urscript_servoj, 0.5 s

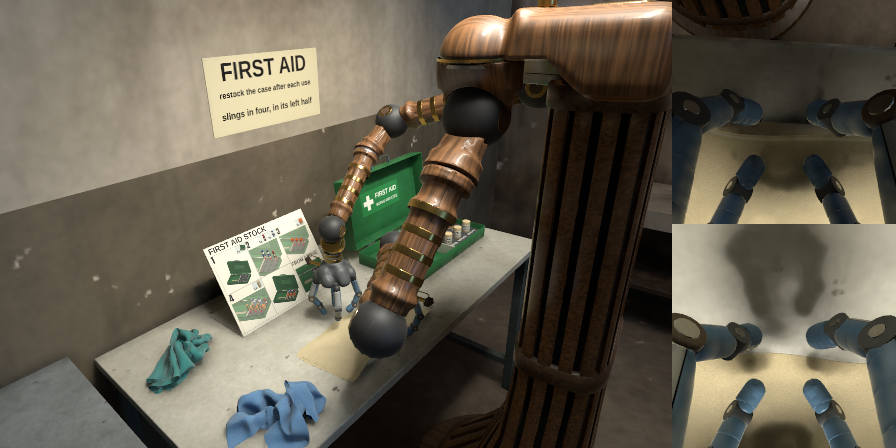R joints -3 78 -128 82 80 -51 -129, 539 135 840, 0 0 -100, -74 -67 0, 60, tips 0 -40 179, 40 0 179, 0 40 179, -40 0 179. L joints 83 43 -142 127 25 -91 19, 318 147 844, 0 0 -100, -67 74 0, 60, tips 0 40 179, 40 0 179, 0 -40 179, -40 0 179. Torso joints 530. Base. Camera -231 1122 1678, 56 -73 -40, -81 -59 -5
servoj([-0.0504, 1.3618, -2.2384, 1.4384, 1.4045, -0.8880, -2.2516]) # right
rq_move(177) # right
set_thumb([0.000, -0.040, 0.179]) # right
set_index([0.040, 0.000, 0.179]) # right
set_middle([0.000, 0.040, 0.179]) # right
set_ring([-0.040, 0.000, 0.179]) # right
servoj([1.4504, 0.7549, -2.4711, 2.2231, 0.4380, -1.5907, 0.3360]) # left
rq_move(176) # left
set_thumb([0.000, 0.040, 0.179]) # left
set_index([0.040, 0.000, 0.179]) # left
set_middle([0.000, -0.040, 0.179]) # left
set_ring([-0.040, 0.000, 0.179]) # left
set_torso([0.530])
set_base([0.000, 0.000, 0.0000])

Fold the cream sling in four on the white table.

servoj([-0.0376, 1.3046, -2.2074, 1.4255, 1.3412, -0.9157, -2.2427]) # right
rq_move(176) # right
set_ring([-0.041, 0.000, 0.179]) # right
servoj([1.4553, 0.7556, -2.5045, 2.1877, 0.4187, -1.5460, 0.3403]) # left
set_middle([0.000, -0.041, 0.178]) # left
set_base([0.000, 0.000, -0.0002])
